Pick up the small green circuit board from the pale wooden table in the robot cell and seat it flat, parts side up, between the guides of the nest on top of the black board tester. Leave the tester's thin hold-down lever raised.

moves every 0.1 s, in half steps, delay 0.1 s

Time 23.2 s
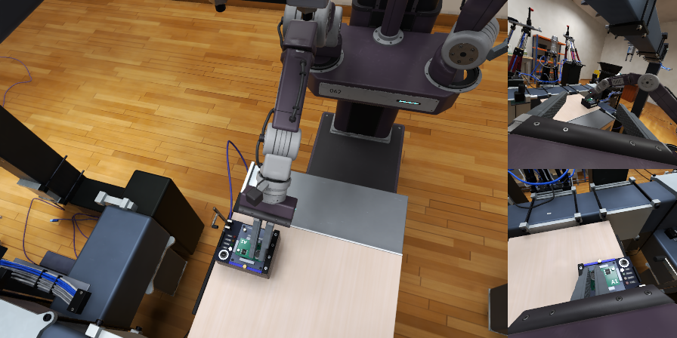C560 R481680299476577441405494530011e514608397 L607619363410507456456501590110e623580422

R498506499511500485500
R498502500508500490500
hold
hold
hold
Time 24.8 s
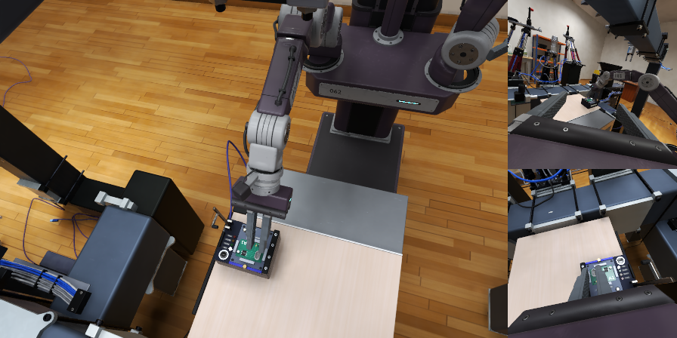C560 R483668304482582446405500530016e514602403 L606619363410507456456501590110e623580422

R513448544
R507470529
R503488514
R501496504
hold
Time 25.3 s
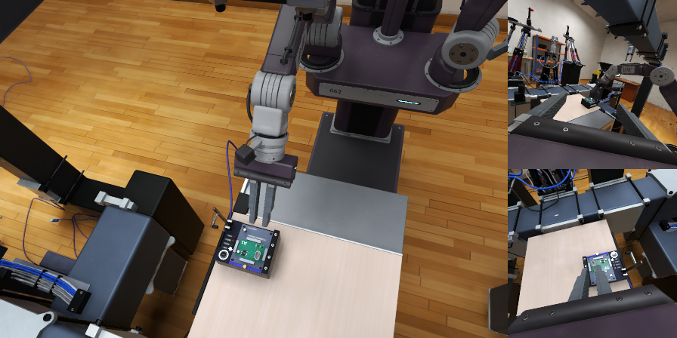C560 R485659312483582446405500530016e516596409 L607619363410507456456501590110e623580422

hold
hold
hold
hold
hold
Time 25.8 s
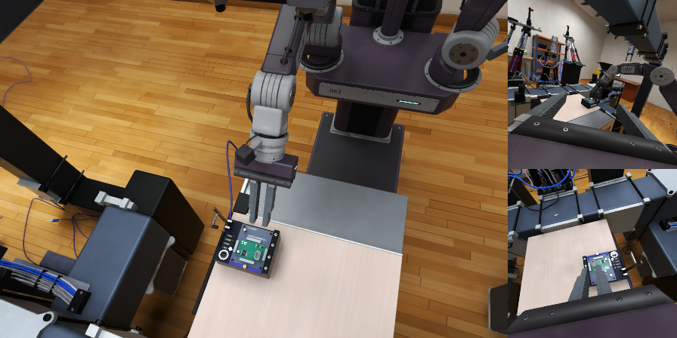C560 R485659311483583446405500530016e516596409 L607619363410507456456501590110e623580422

hold
hold
hold
hold
hold
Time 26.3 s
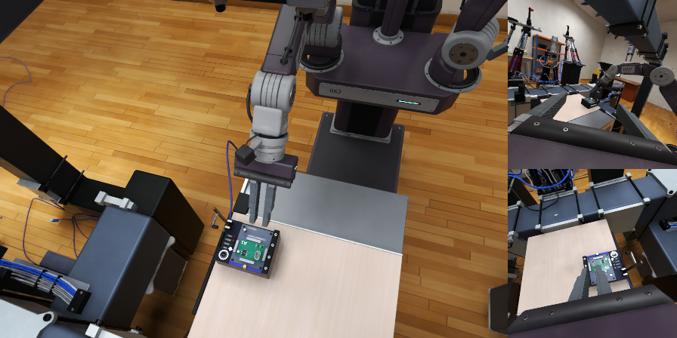C560 R485659311483583446405500530016e516596409 L607619363410507456456501590110e623580422

done
